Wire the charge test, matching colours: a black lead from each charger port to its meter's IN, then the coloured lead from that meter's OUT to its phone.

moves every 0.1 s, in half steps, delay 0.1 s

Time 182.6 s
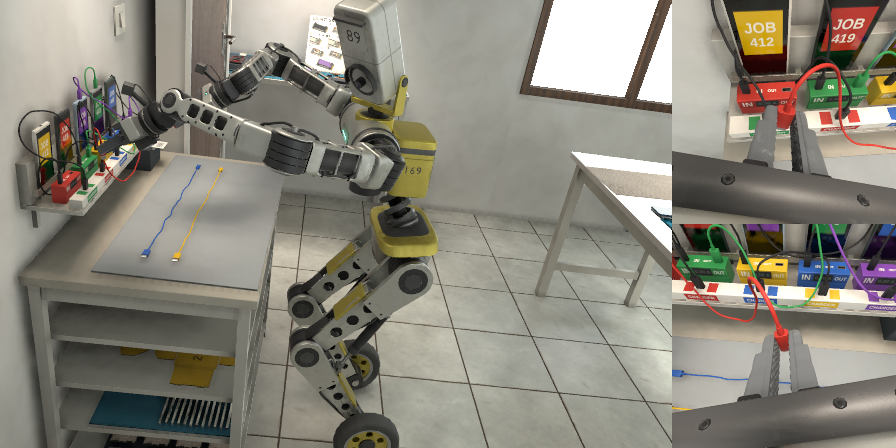C527 R409630631419559493481484597011e468597707 L383631567419558506518516597015e491603529

R461456448481520519500 L429500498520480521500
R463460451481516518500 L435500497518480519500
R474470464486512515500 L451500498515486514500
R484480478492508512500 L469500499510492509500
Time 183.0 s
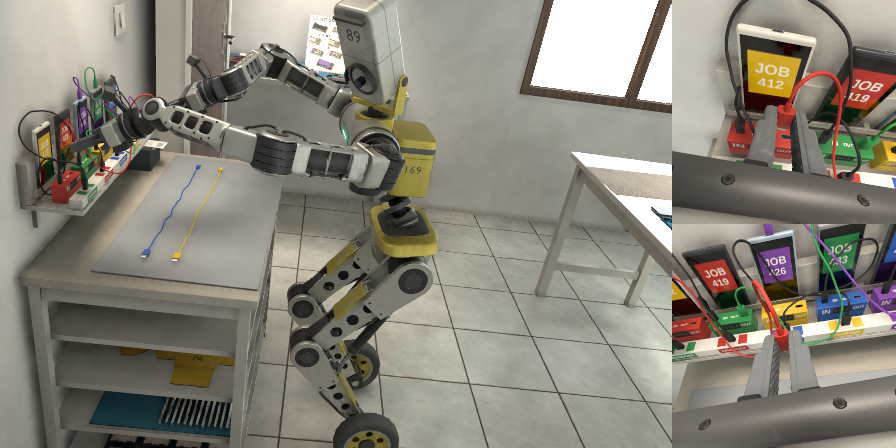C527 R401621620411546498496497600011e465595693 L368631566411546501502503600015e484608536

R492490491495504507500 L486500500503496506500
R498498498
L500498500500500500500
hold
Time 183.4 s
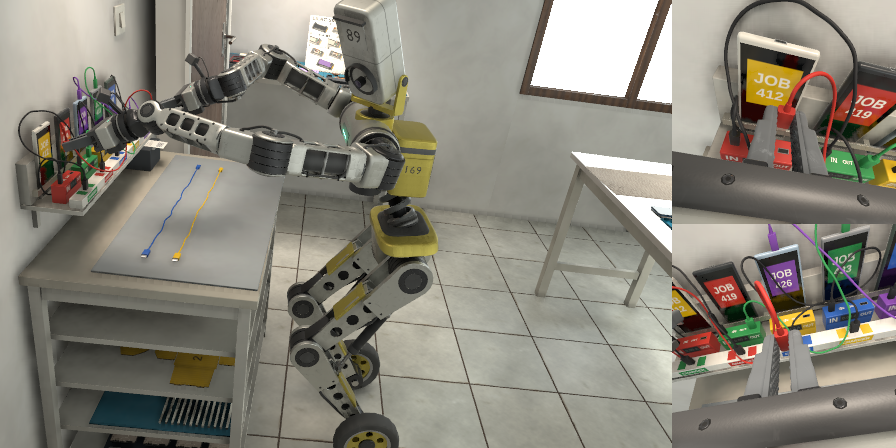C527 R399619618410543499499500600011e465595689 L365631566410543500500500600015e482610539

hold
hold
L501512506
L500528512500498502500
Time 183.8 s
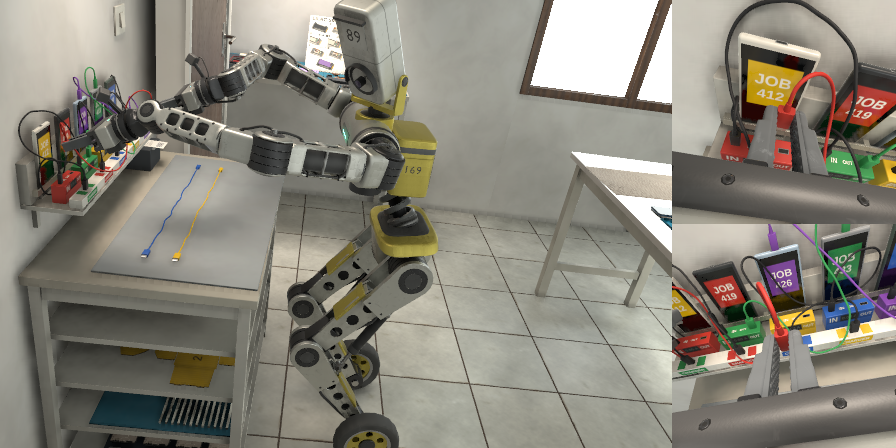C527 R399619618410543499499500600011e465595689 L365631567410543500500500600015e482610539

L499542516
L499546516500498500500e495514507
L500538510e493510507
L501528504e500510500
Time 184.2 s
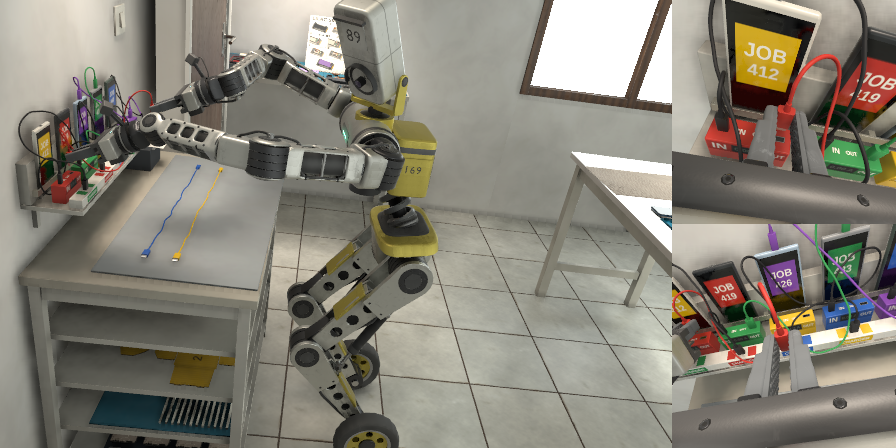C527 R399619618410543499499500600011e465595689 L365640570409542498498500600015e480613541

L502524502
L502520500
L500518500
L502522498500500498500
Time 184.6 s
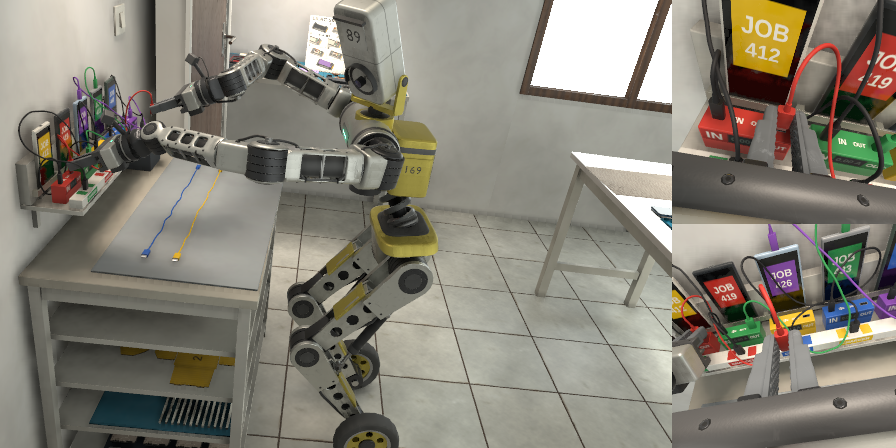C527 R399619618410543499499500600011e465595689 L365644570409542498498500600015e480615540

L502528500
L504534499501500494500
L504540499501500492500
L506544499
